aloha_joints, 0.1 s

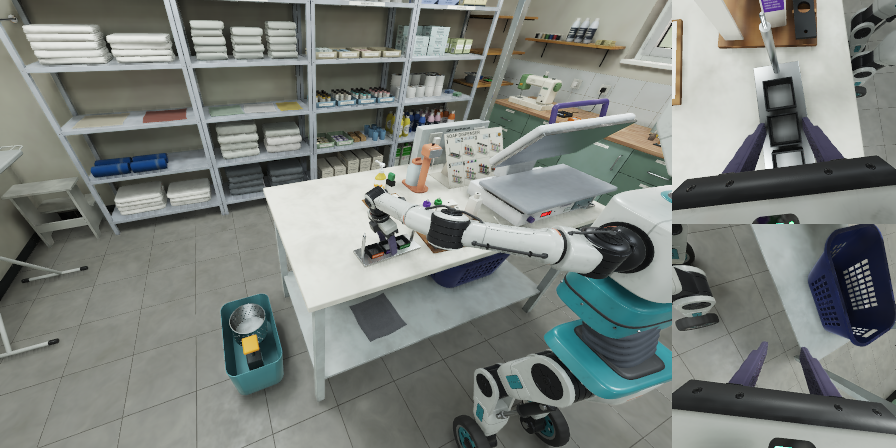R joints -43 19 23 130 -145 71 -72, 258 -360 728, 36 7 -93, 86 -40 31, 60. L joints 93 66 -111 59 -58 74 -94, 495 494 880, 7 -34 -94, -98 -19 -1, 67. Torso joints 376. Base. Camera -244 915 1610, 76 -21 -61, -25 -97 3
[1.617, 1.151, -1.945, 1.025, -1.011, 1.297, -1.633, 0.53, -0.749, 0.323, 0.399, 2.271, -2.534, 1.243, -1.259, 0.47, 0.376, 0.000, 0.000, 0.000]

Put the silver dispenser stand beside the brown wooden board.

[1.618, 1.153, -1.946, 1.024, -1.013, 1.301, -1.634, 0.53, -0.749, 0.323, 0.399, 2.272, -2.534, 1.243, -1.259, 0.47, 0.376, 0.000, 0.000, 0.000]
